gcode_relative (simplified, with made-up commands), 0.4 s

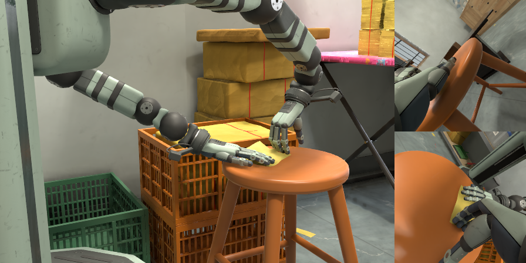R 483 -390 462, 4 -3 -100, -86 51 -5, 57, tips 5 -22 97, 18 48 105, 3 48 105, -11 48 102. L 368 -292 407, 5 -39 -92, -11 91 -39, 24, tips 47 -88 62, 23 -120 81, 4 -129 86, -15 -122 82. Camera -587 -531 748, 92 33 -22, 33 -94 -2

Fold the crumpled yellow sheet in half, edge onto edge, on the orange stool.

T1 G91 G1 X-0.3 Y-0.6 Z19.6 A0.0 B0.0 C0.0 S56.9
T2 G91 G1 X0.4 Y1.7 Z9.9 A1.2 B-0.1 C0.3 S22.3
T2 M100 (ring) 0.1 1.2 0.1
